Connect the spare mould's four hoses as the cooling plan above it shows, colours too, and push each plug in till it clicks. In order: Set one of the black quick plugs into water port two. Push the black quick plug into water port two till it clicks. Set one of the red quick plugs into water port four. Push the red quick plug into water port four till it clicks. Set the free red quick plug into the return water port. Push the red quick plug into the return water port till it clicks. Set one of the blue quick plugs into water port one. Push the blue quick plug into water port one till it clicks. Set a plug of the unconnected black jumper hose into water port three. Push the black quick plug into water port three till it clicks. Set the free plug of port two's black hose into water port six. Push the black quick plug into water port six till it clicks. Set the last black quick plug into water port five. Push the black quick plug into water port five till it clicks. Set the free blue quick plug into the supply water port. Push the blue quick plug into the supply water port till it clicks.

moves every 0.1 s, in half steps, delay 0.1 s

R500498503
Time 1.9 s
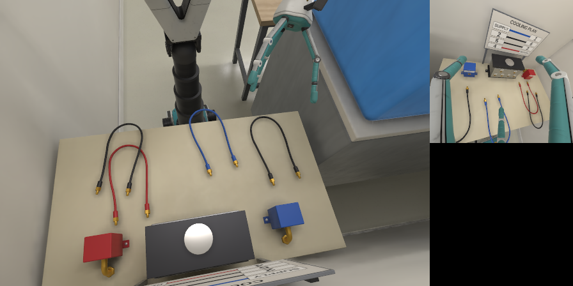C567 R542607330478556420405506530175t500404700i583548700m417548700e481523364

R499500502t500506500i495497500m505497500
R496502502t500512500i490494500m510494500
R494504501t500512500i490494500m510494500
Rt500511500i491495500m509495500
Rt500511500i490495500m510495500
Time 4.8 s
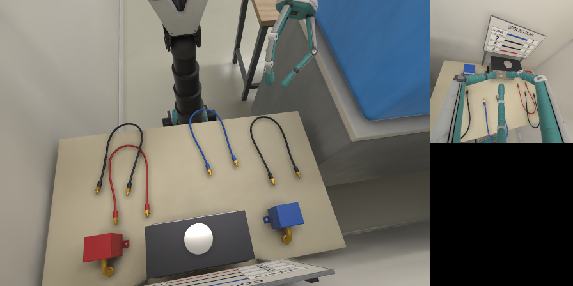C567 R541598331479556420405506530026t500481700i517510700m483510700e480526348

hold
hold
hold
hold
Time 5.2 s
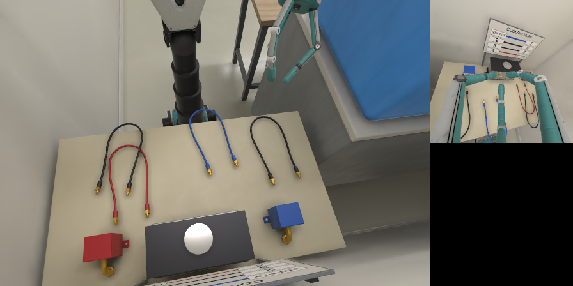C567 R541596330479556420405506530026t500481700i517510700m483510700e481528345

hold
hold
B497507506
B491520518
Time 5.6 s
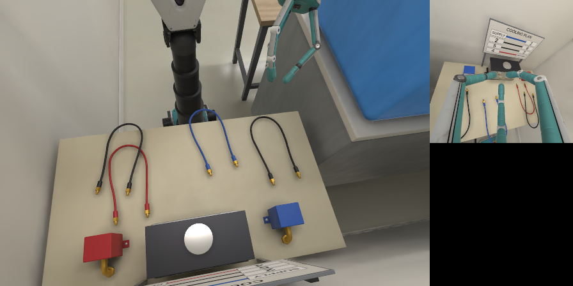C567 R542596331479556420405506529026t500481700i517510700m483510700e482528346

B484534531
B479545541
B476551545
B477550545
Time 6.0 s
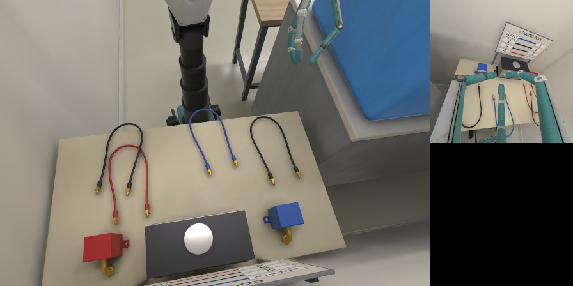C567 R567596351488556418402506518026t500481700i517510700m483510700e508529361

B480542540
B485530530
B491515517
hold
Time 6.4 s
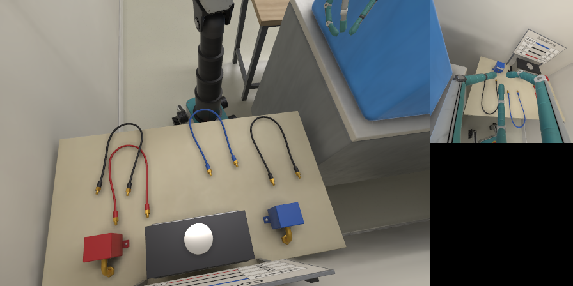C567 R590596372495555417401505509026t500481700i517510700m483510700e524528371

hold
hold
hold
hold
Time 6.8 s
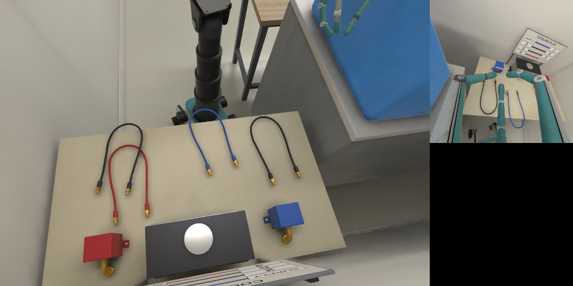C567 R583596368496556417401507509026t500481700i517510700m483510700e522528370

hold
hold
hold
hold
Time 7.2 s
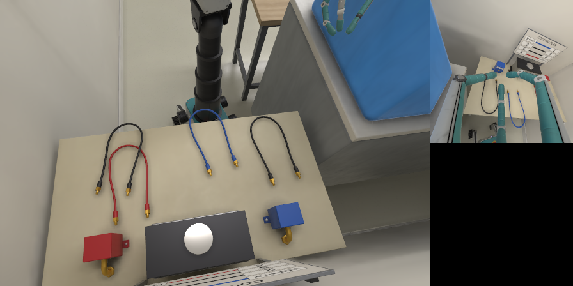C567 R587596370495556417401506509026t500481700i517510700m483510700e524528372

hold
B500500500
R497498500
R501500496503502497500
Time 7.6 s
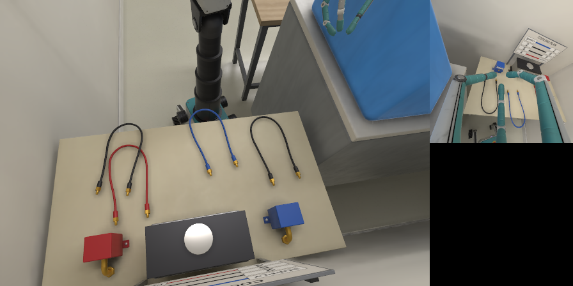C567 R586596369496556417401506509026t500481700i517510700m483510700e524528371

R502502488505504494500
R502504476508506491500e485518467
R500506464508508486500e478526454
R499510453512510482500e471536441
